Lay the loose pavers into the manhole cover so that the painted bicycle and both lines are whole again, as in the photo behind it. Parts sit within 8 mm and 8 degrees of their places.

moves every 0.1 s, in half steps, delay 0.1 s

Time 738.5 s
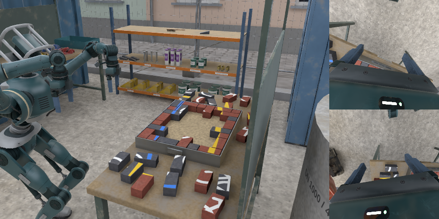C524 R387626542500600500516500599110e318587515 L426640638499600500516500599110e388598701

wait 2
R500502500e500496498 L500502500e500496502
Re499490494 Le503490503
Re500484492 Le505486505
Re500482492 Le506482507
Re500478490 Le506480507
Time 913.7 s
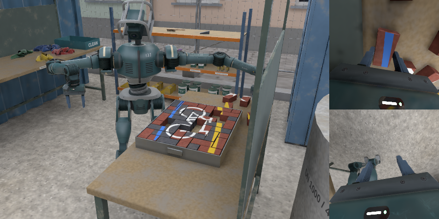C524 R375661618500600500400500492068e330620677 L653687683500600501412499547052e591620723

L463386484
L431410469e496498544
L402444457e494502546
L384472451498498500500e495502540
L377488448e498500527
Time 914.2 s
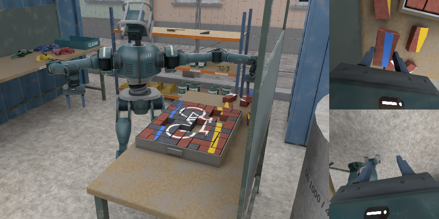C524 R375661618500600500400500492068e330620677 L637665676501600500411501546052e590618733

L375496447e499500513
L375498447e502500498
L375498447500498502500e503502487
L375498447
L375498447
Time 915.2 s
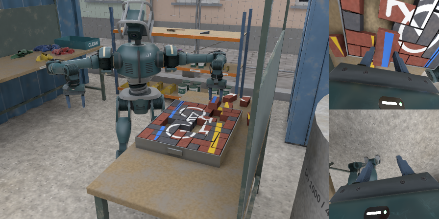C524 R375661618500600500400500492068e330620677 L576665650501600500410501544052e591618722

Re500500498 L378498450498500502500e489496406
L378496450498498502500e479494400
L377496448e471492392
L380498450e462496390
L380496450e450494388
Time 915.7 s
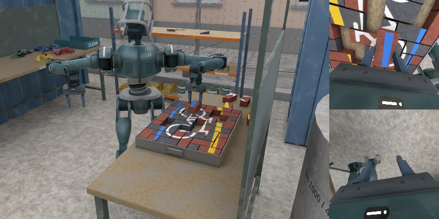C524 R375661618500600500400500492068e330620677 L543665636500600500410500543052e588618696

L380498450500498500500
L380500450
L384506451
L402518459
L428526471
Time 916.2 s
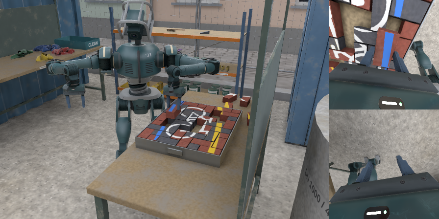C524 R375661618500600500400500492068e330620677 L512666622500600500409500542052e571618667

L461522484
L488512494
L502504500
hold
hold
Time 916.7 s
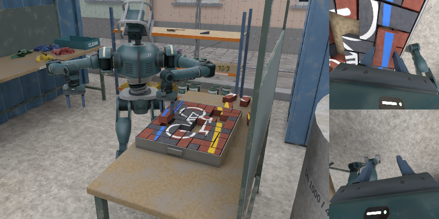C524 R375661618500600500400500492068e330620677 L502671618500600500409500542052e564620660

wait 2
L505500497500498500500
L509504494
L509508494500498500500
L505508497
L502510500
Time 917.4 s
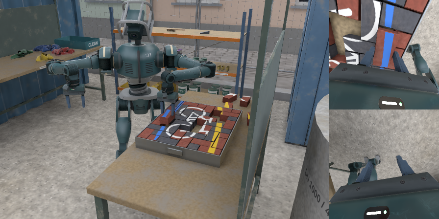C524 R375661618500600500400500492068e330620677 L503673617500600500409500541052e564621661

L500512500
L500518500
L500524500
L500528500
L500526500
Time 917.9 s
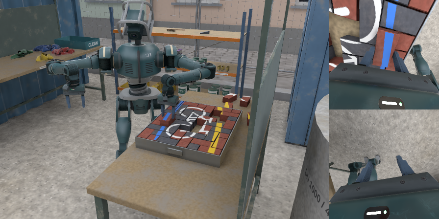C524 R375661618500600500400500492068e330620677 L504678617500600500409500541052e564623661

L500520500
L500516500
L498508500
L498504500
hold
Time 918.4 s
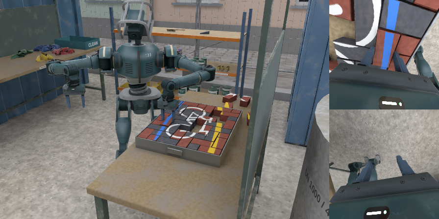C524 R375661618500600500400500492068e330620677 L504684617500600500409500541052e564626661

hold
hold
L500498502500500500516
hold
hold
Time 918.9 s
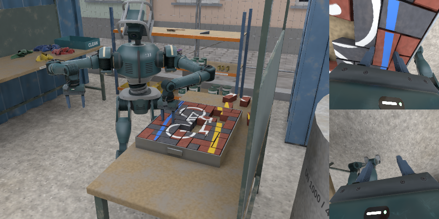C524 R375661618500600500400500492068e330620677 L503684617500600500409500541057e564626661

hold
hold
hold
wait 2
L512470508
L529442518e530468524
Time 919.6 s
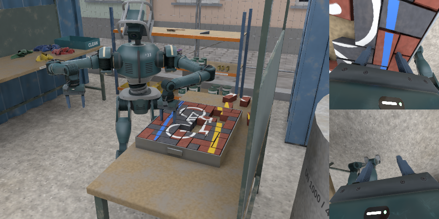C524 R375661618500600500400500492068e330620677 L504684618500600500409500541068e564626661

L563444541500498500500e552468550
L590466561e577480583
L607484572500496500500
L609494573500496500500
L612500575502496500500
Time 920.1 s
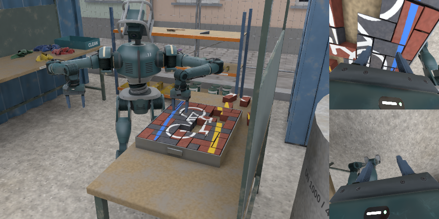C524 R375661618500600500400500492068e330620677 L524673631500600499408500539068e579620678

L612500575502496500500
L610500575500496500500
L610500575500496500500
L611500573
L611500573502496500500
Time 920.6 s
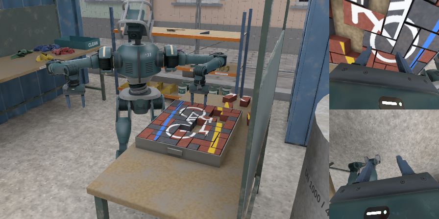C524 R375661618500600500400500492068e330620677 L554673651500600499407500536068e591619713

L610502575502496500500
L610500575502496498500e482496611
L612500575500496498500e476502600
L611502573500496500500e473502586
L611508573500496500500e473498570
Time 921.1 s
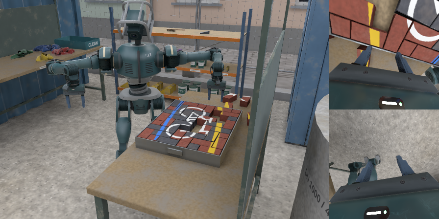C524 R375661618500600500400500492068e330620677 L583673671499600500405500532068e588618744

L607516572
L588528560502498498500
L561538543
L532532521
L512516506
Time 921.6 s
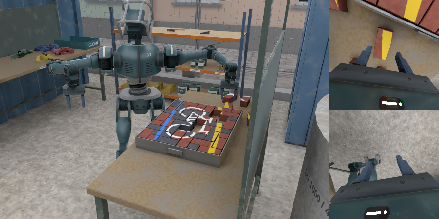C524 R375661618500600500400500492068e330620677 L604679686499600500405500530068e582616757

L502506500
hold
hold
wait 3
L500510498500502500500
L500522498500504500500
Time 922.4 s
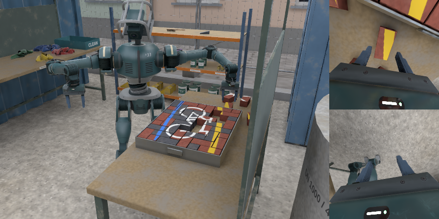C524 R375661618500600500400500492068e330620677 L605681687500600500405500530068e582616757

L500530498500504500500
L500532498e503506495
L500528500e503508495
L500520500
L500512500
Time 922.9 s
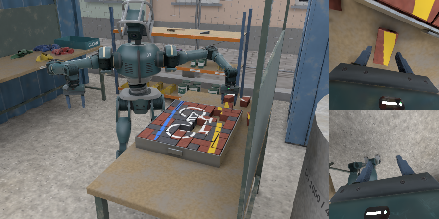C524 R375661618500600500400500492068e330620677 L605689686500600500405500533068e583617756

L500508500
hold
hold
L500500500500500500473
hold
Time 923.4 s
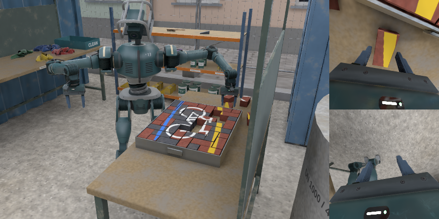C524 R375661618500600500400500492068e330620677 L605690686500600500405500532068e583617755

hold
hold
hold
hold
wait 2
L498466500
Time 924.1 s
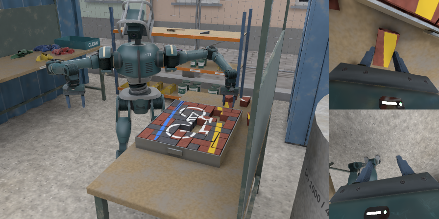C524 R375661618500600500400500492068e330620677 L605690686500600500405500532052e583617755

L498430498
L494398483e498500502
L488388466500502500500e508502482
L476410432500504500500e525504447
L465442401500504500500e534504416
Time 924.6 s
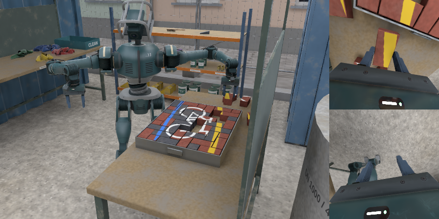C524 R375661618500600500400500492068e330620677 L604670682500600500406500533052e583617755

L457472383500506500500e534504398
L456488379498506500500
L454496381498506500500
L454498381500506500500
L456500381500506498500
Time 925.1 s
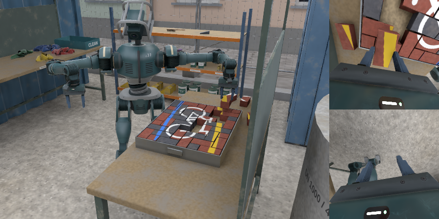C524 R375661618500600500400500492068e330620677 L593665651499600500408499538052e591618728

L457506385498504498500
L464518406498504500500e489504408
L474526430e487504433
L488520464e492502465
L497512488e498502490
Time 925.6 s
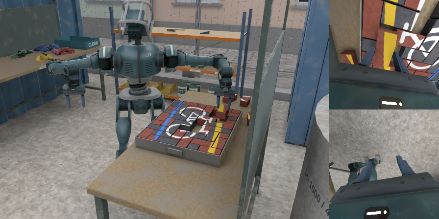C524 R375661618500600500400500492068e330620677 L583670626499600500409499541052e589620702

Le500498502
L500498502
hold
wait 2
L498506500
L497514503500502500500
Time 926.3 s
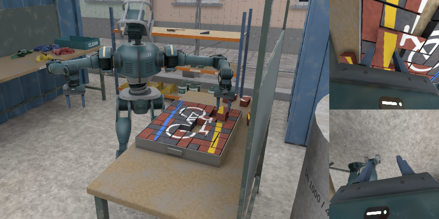C524 R375661618500600500400500492068e330620677 L583671626500600500409500541052e589620700

L497518503
L498516502
L500518500
L500522500
L500526500
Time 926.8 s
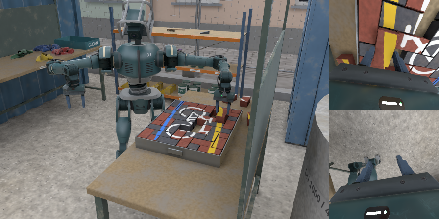C524 R375661618500600500400500492068e330620677 L583676626499600500409499542052e589621701

L500526500
L500522500
L500516500
L498508500
L498502500
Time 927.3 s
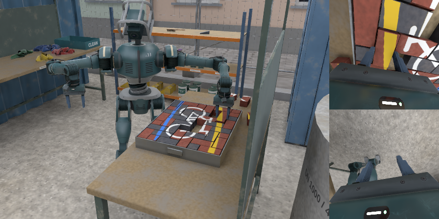C524 R375661618500600500400500492068e330620677 L583684626499600500409499542052e589623700

hold
hold
L500500500500500500516
hold
hold
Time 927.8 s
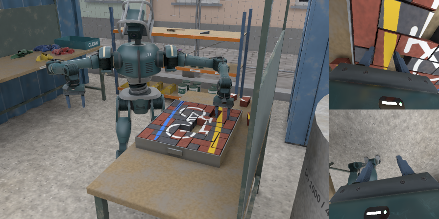C524 R375661618500600500400500492068e330620677 L583684626499600500409500542055e589623700

hold
hold
L500500502
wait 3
L509472502500488500500
L520448508500470500500
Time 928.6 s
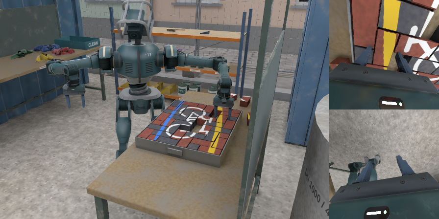C524 R375661618500600500400500492068e330620677 L583684626499600500409499542068e589623700

L531450511500444500500
L539468516500424500500
L545482516500414500500
L545488518500410500500
L545494518500410500500
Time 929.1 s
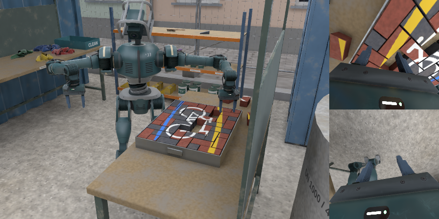C524 R375661618500600500400500492068e330620677 L591674629500600500400500490068e590621704

L545496518500410500500
L547498518500410500500
L547498518500410500500
L545500518500410500500
L545500518500410500500
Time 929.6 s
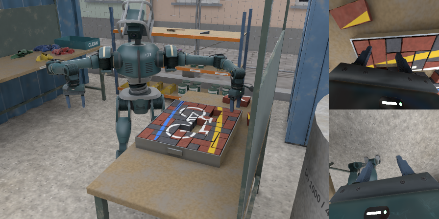C524 R375661618500600500400500492068e330620677 L604673634500600500440500420068e590621708

L547500518500410500500
L547500518500412500500
L545502518500412500500
L545504518500410500500
Re500500498 L545504518500410500500e500494500
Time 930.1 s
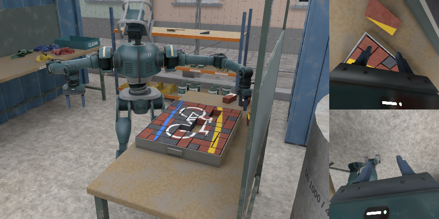C524 R375661618500600500400500492068e330620677 L616673639500600500518500402068e591621710

L545506516500410500500e502496498
L545508516500410500500e499500496
L545514516500414500500e499502494
L543524517500428500500
L536532514500446500500
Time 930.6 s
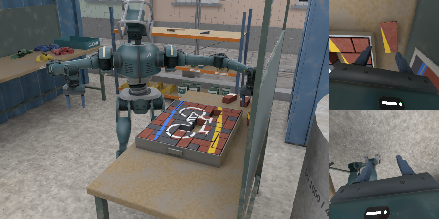C524 R375661618500600500400500492068e330620677 L628676644500600500585500447068e591620709

L523528509500470500500
L509516502
L500506500
hold
hold
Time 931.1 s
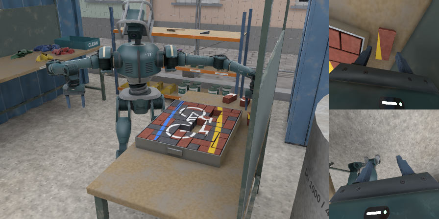C524 R375661618500600500400500492068e330620677 L633681646500600500595500470068e590621707

hold
hold
L502512498500496500500
L501522496500492500500
L501532496500492500500
L502534500
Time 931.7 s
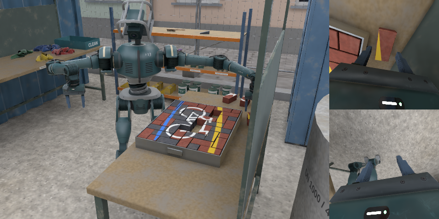C524 R375661618500600500400500492068e330620677 L633683645500600500596500472068e590622706

L500530500
L500520498
L500512498
L500508500
hold
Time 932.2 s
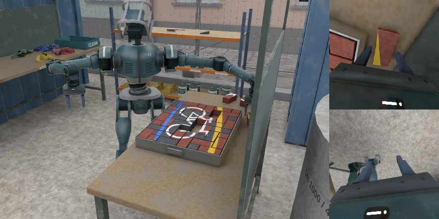C524 R375661618500600500400500492068e330620677 L633690645500600500597500474068e590624705

hold
L500500500500500500473
hold
hold
hold
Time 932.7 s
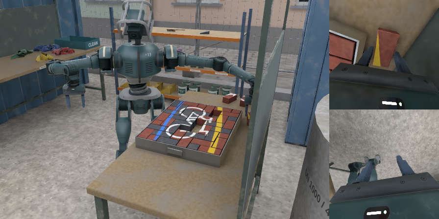C524 R375661618500600500400500492068e330620677 L633691645500600500597500474059e590624705

hold
hold
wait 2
L500464500
L498428500500502500500
L485398499500512498500
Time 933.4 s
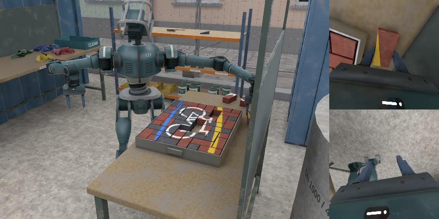C524 R375661618500600500400500492068e330620677 L633689645500600500597500474052e590623705

L469392499500528498500
L459416499500556500500
L455452500500578502500
L452476499500588500500
L451482499500590500500
